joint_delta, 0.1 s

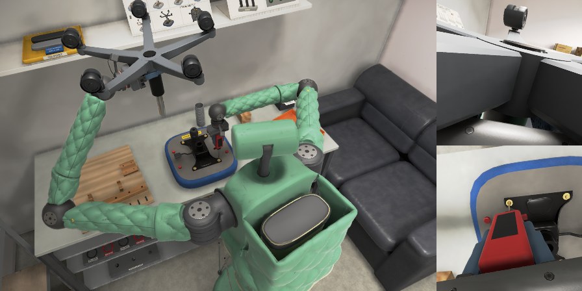R joints 85 48 -89 128 -95 90 -97, 592 -133 1024, 0 0 -100, 5 100 0, 42. L joints 81 54 -32 121 142 -44 -18, 532 146 1632, -4 -100 7, -100 4 0, 49. Torso joints 729. Base. Camera -407 455 2251, 58 -34 -74, -53 -85 -3

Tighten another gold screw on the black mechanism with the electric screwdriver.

R506496506500510506504490 L505499499498500498503490 T501 B500500500
